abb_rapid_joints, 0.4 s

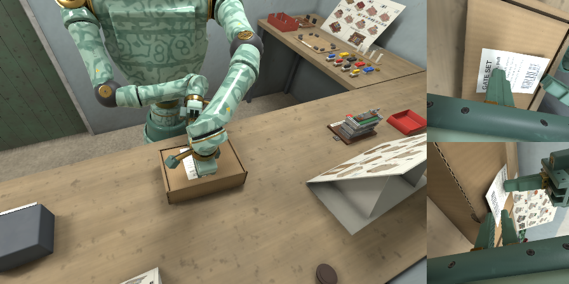R joints 54 -8 -89 90 31 -137 44, 471 83 98, 90 -17 -40, 42 6 91, 12. L joints 94 7 -105 44 144 -106 -13, 568 96 89, -26 -5 -96, -95 -14 27, 0. Torso joints 320. Base. Camera 944 46 624, -65 15 -74, 17 98 6
T_ROB_R: MoveAbsJ [53.8,-8.0,-88.8,90.1,30.6,-136.8,43.8], vmax, fine, tool0;
T_ROB_R: g_MoveTo 12.1;
T_ROB_L: MoveAbsJ [94.1,6.7,-105.2,43.8,143.7,-105.9,-13.1], vmax, fine, tool0;
T_ROB_L: g_MoveTo 0.0;
Set_torso [320.2];
Set_base [0.0,0.0,0.0];

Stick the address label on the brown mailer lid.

T_ROB_R: MoveAbsJ [50.1,-7.8,-87.5,93.9,29.6,-141.6,44.1], vmax, fine, tool0;
T_ROB_L: MoveAbsJ [93.7,6.2,-105.1,42.5,143.2,-105.7,-13.9], vmax, fine, tool0;
Set_base [0.0,-0.1,0.0];
